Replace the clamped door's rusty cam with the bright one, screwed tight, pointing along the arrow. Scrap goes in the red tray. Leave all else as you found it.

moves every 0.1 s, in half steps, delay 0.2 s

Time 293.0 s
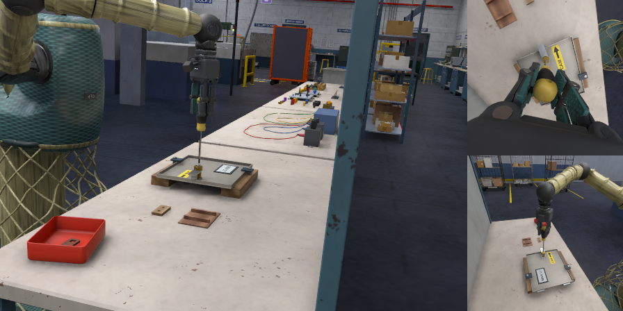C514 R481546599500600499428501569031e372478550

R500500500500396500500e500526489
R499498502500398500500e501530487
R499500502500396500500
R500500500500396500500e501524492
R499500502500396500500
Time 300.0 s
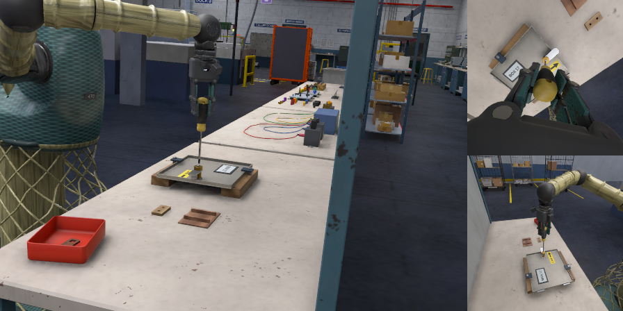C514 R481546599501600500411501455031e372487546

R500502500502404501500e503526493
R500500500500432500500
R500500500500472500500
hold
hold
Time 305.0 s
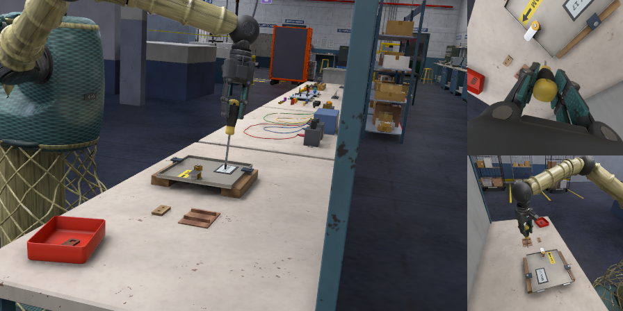C514 R507545584492598483599509507031e397464576

R553554489475554497500e577538563
R547578493477540498500e573552557
R537584495480524500500e563554546
R528570497487512501500e547548532
R513548499491506500500e527532519
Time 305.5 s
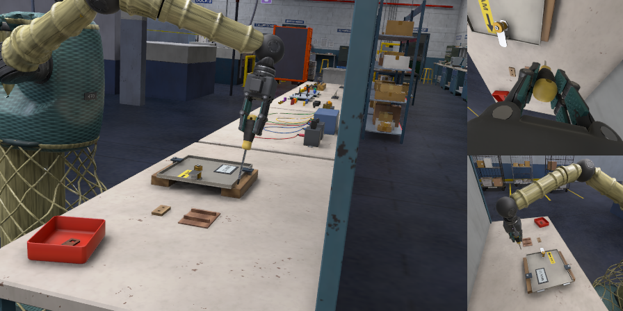C514 R520559581482594470589503455031e416475592

R504534500496502500508
R502524501
R502522501
hold
hold
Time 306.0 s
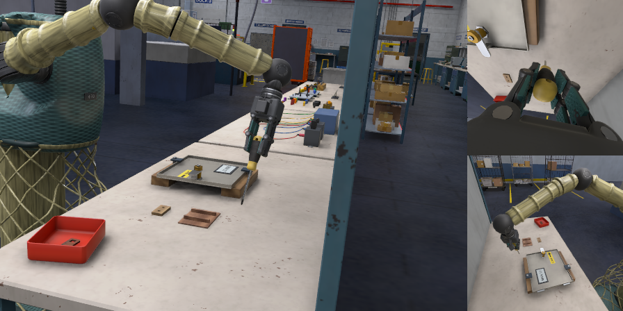C514 R523570580480592465587501451031e421481595

hold
R498504499500500500500
hold
hold
R505508509503500497500
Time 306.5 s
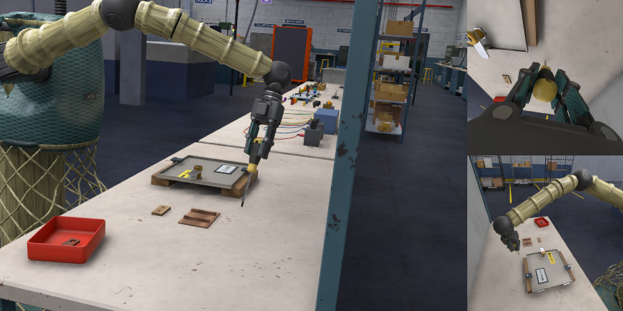C514 R524571581480591465587500452032e421481595

R510512518506500496500
R513518524510500493500
R516520527512498492500
R519526535516498490500e499520482
R521534540518498489500
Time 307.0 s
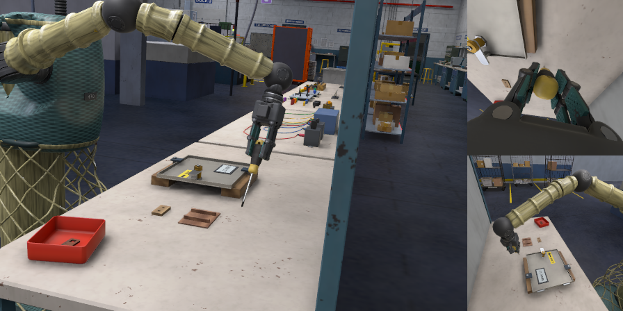C514 R526573585482593469587501451032e422482596

R520538538520500489500
R520540538520500489500
R519540535518500490500
R518542532518500490500
R515546529518500490500e501538478
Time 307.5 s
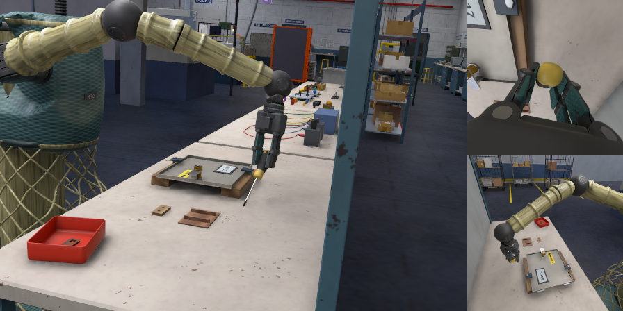C514 R532583595491598484588500452032e423489592

R513548525518500490500
R511552525518500490500
R510550522515500491500
R508548517
R506544511
